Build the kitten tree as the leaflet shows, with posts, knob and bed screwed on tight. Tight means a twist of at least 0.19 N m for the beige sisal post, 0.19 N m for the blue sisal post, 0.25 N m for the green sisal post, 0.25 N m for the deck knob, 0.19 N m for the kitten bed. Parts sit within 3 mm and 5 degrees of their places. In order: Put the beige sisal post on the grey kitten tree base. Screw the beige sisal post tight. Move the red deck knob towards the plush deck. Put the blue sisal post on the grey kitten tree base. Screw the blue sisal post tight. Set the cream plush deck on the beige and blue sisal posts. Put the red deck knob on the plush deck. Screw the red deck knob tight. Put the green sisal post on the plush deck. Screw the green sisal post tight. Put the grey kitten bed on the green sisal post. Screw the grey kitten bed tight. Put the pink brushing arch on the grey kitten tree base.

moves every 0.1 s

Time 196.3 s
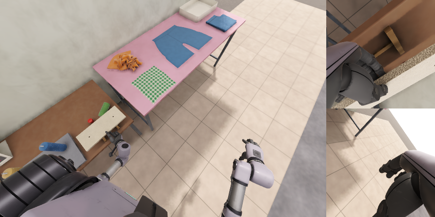C567 R621677259524597505543485589096t515488623i526605624m505606625r484606622l460602603e558647167 L391708291425478563517402486010t515457623i522432625m505432623r488457555l472460551e411643206 E528567

L500499500
hold
L498494505502500501500
L496484513504501501500
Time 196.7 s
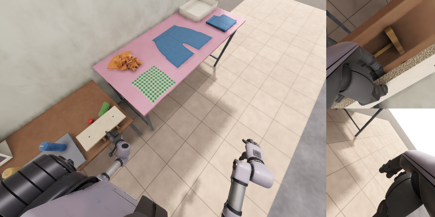C567 R621677259524597505543485589096t515488623i526605624m505606625r484606622l460602603e558647167 L391708291425478563517403485010t515457623i522432625m505432623r488457555l472460551e411643206 E528567

L494473521505502502500
L494467527506503502500
L495464531506504501500
L498463533505506501500
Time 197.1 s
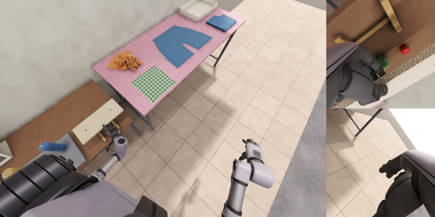C567 R621677259524597505543485589096t515488623i526605624m505606625r484606622l460602603e558647167 L389695302428473564516404478010t515457623i522433625m505432623r488457555l472460551e404641208 E528567

L501464535504508501500
L504466536503509501500
L508469539502512500500
L511473541501514500500
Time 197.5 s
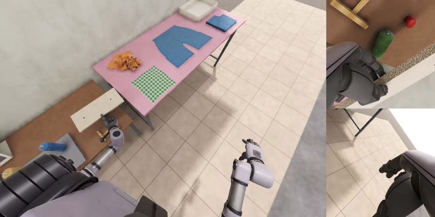C567 R621677259524597505543485589096t515488623i526605624m505606625r484606622l460602603e558647167 L391680318438471573512405473010t515457623i522433625m505432623r488457555l472460551e396639213 E528567

L514478540500516501500
L517483539499517502500
L517489536498516502500
L515494530498514502500
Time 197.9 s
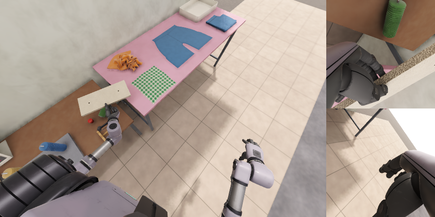C567 R621677259524597505543485589096t515488623i526605624m505606625r484606622l460602603e558647167 L399673335457473586507404473010t515457623i522433625m505432623r488457555l472460551e391638222 E528567

L512497523499512502500
L509499518499510502500t507470483m500509498
L506500513499507501500
hold
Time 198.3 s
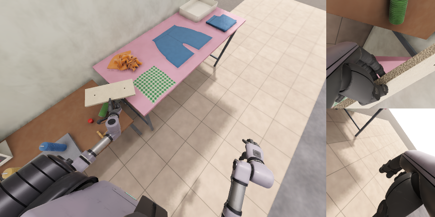C567 R621677259524597505543485589096t515488623i526605624m505606625r484606622l460602603e558647167 L404673343470475592505403475010t515457623i522432625m505432623r488457555l472460551e389638226 E528567

hold
hold
hold
L500498501 B499500501
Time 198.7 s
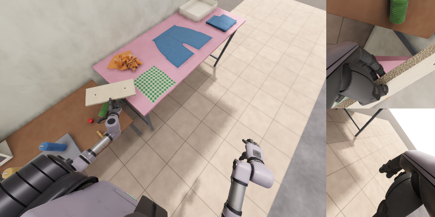C567 R621677259524597505543485589096t515488623i526605624m505606625r484606622l460602603e558647167 L404673344471476593504403476010t515457623i522432625m505432623r488457555l472460551e389638227 E528567

B491502508
L500499500502500500500 B478505522
B463509536
B452511547
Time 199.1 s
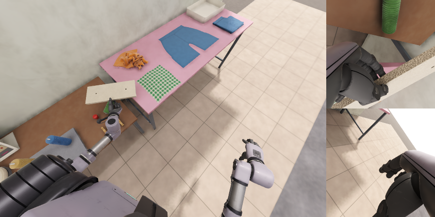C567 R621676259525597505543485589096t515488623i526605624m505606625r484606622l460602603e558647167 L404673344471475592504403475010t515457623i522433625m505431623r488457555l472460551e389638226 E528567

B446512553
B444511555
B450510549
B461509539
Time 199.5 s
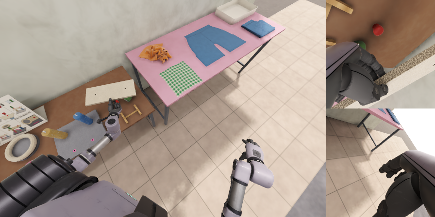C567 R621677259524597504543485589096t515488623i526605624m505606625r484606622l460602603e558647167 L403673343471475593504403475010t515457623i522432625m505431624r488457555l472460551e389638227 E528567

B475506525
B489503511
B493506510
B486515521
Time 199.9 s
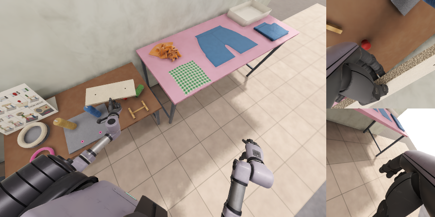C567 R622676259525597505543485589096t515488623i526605624m505606625r484606622l460602603e558647167 L404673344471475592504403475010t515457623i522432625m505431624r488457555l472460551e389638226 E528567

B474526537
B465534549
B459538555
B459537554
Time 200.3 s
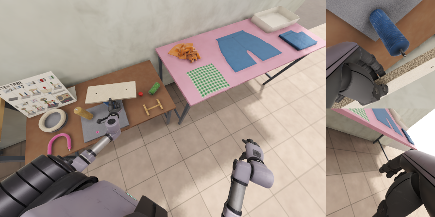C567 R621677259524597505543485589096t515488623i526605624m505606625r484606622l460602603e558647167 L404673344471475592504403475011t515457623i522432625m505431624r488457555l472460551e389638226 E528567

Lt506471483m500511496 B463534549
B473526537
B484515522
hold
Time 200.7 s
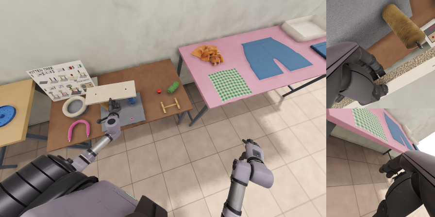C567 R620677259524597504543485589096t515488623i526605624m505606625r484606622l460602603e558647167 L403673344471475592505403475011t515457623i522432625m505431624r488457555l472460551e390638227 E528567

hold
hold
hold
hold
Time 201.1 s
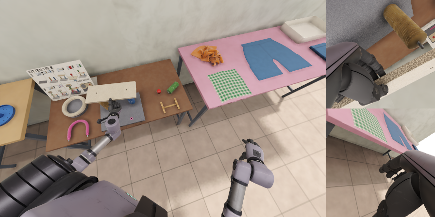C567 R621677259524597505543485589096t515488623i526605624m505606625r484606622l460602603e558647167 L404673344471475592504403475011t515457623i522432625m505431623r488457555l472460551e389638226 E528567

hold
hold
L500498501
hold
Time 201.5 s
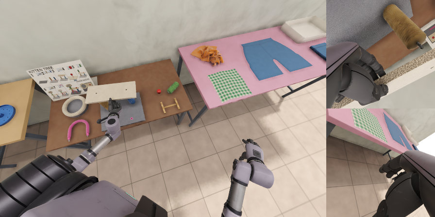C567 R621677259524597505543485589096t515488623i526605624m505606625r484606622l460602603e558647167 L404673344471475592504403475011t515457623i522432625m505431623r488457555l472460551e389638226 E528567

hold
L500501500503496500500
L500504500505493500500
L501510500505493500500
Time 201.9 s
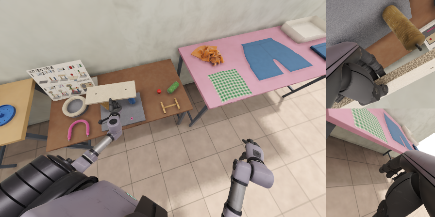C567 R621677259524597505543485589096t515488623i526605624m505606625r484606622l460602603e558647167 L404674343468473591505404473011t515457623i522433625m505431623r488457555l472460551e393640227 E528567

L501515500504494500500
L500511501
hold
L499499501
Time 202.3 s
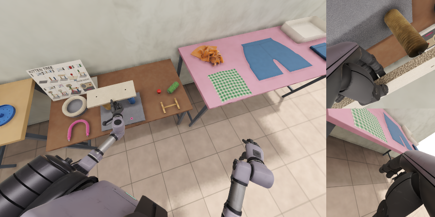C567 R621677259524597505543485589096t515488623i526605624m505606625r484606622l460602603e558647167 L404679343461470587507405471011t515457623i522433625m505431623r488457555l472460551e397643228 E528567

hold
hold
L500502502
L500504503502501500500
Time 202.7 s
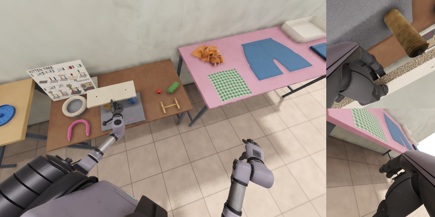C567 R621677259524597505543485589096t515488623i526605624m505606625r484606622l460602603e558647167 L404679343462470587507405471011t515457623i522433625m505431623r488457555l472460551e397643228 E528567

L500503502
hold
hold
hold
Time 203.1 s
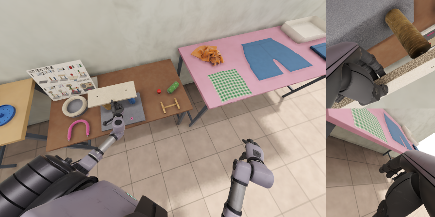C567 R621677259524597505543485589096t515488623i526605624m505606625r484606622l460602603e558647167 L404680344462470588506405470011t515457623i522433625m505431623r488457555l472460551e397643228 E528567

L499499501
L499500501501499500500
L499501501
L500502501
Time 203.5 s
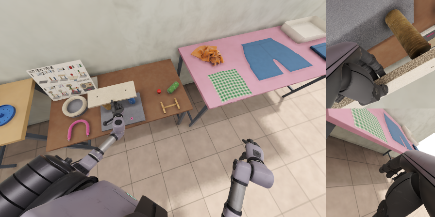C567 R621677259524597505543485589096t515488623i526605624m505606625r484606622l460602603e558647167 L403681344461470587506405470011t515457623i522433625m505431623r488457555l472460551e398643229 E528567

L500502501
L500502501
L500503501
L500503501
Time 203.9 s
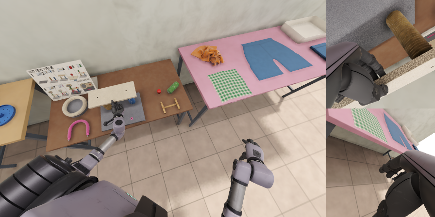C567 R621677259524597505543485589096t515488623i526605624m505606625r484606622l460602603e558647167 L403683344461470587506405470011t515457623i522433625m505431623r488457555l472460551e398643229 E528567

hold
hold
L499499501
hold
hold
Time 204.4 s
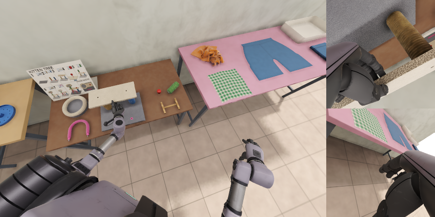C567 R621677259524597505543485589096t515488623i526605624m505606625r484606622l460602603e558647167 L403683344461470587506405470011t515457623i522433625m505431623r488457555l472460551e399643229 E528567

L500502500
L500505500
L500506501
L500506501
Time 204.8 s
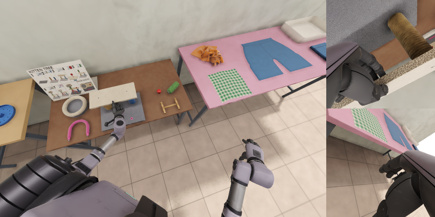C567 R621677259524597505543485589096t515488623i526605624m505606625r484606622l460602603e558647167 L404686344461470587506405470011t515457623i522433625m505431623r488457555l472460551e399644230 E528567

L500505501
L500505500
hold
L499500501
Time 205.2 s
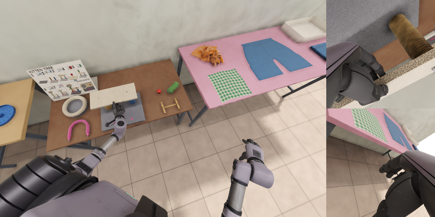C567 R621677259524597505543485589096t515488623i526605624m505606625r484606622l460602603e558647167 L404688344461470587506405470011t515457623i522433625m505431623r488457555l472460551e400644230 E528567

hold
hold
L499500500500500500500t504477489i499515496m500508498
Lt501492497i500505499m500503499
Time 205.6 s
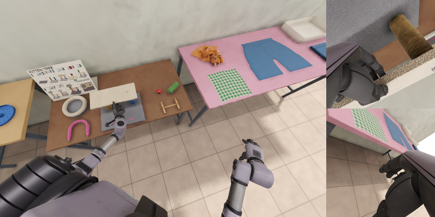C567 R621677259524597505543485589096t515488623i526605624m505606625r484606622l460602603e558647167 L404688344461470587506405470011t515458623i522433625m505431623r488457555l472460551e400644230 E528567

Lt500501500i500499500m500499500
hold
Li500499500m500498500
L500500500t501499499i500499500
Lt501502499i500497500m500497500
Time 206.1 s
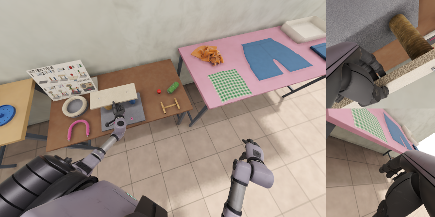C567 R621677259524597505543485589096t515488623i526605624m505606625r484606622l460602603e558647167 L403688344461470587506405470016t515461623i523430625m505429623r488457555l472460551e400644230 E528567

Lt501510500i501492500m500493501r500501503l500501502
Lt500517500i501492500m500492501r500503506l500501504
Lt500516501i500495500m500495501r500502507l500501504
Lt500509501i500500501r500501506l500501505
